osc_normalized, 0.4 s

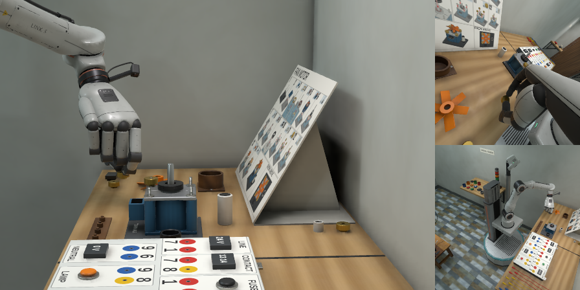R 423 346 58, 0 1 -100, 55 -83 -1, 6, tips 25 46 155, 26 83 157, 9 63 90, -14 58 81, -31 59 73. Base. Camera 673 -1045 390, -4 98 -19, 100 4 0

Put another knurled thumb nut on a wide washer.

[0.380, -0.413, 0.203, 0.002, 0.002, 0.125, 1.00, 0.000, 0.000, 0.000, 0.000, 0.000, 0.000, 0.000, 0.000, 0.000, -0.003, 0.018, -0.011, -0.003, 0.006, -0.003, 0.000, 0.000, 0.000]
